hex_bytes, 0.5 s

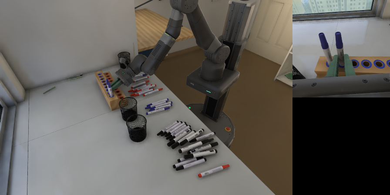R -220 584 763, -77 41 -49, -54 0 84, 12. Base. Camera 1503, -3 65 76, 100 4 0

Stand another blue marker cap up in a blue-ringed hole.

7FB800803800800800C02800800800
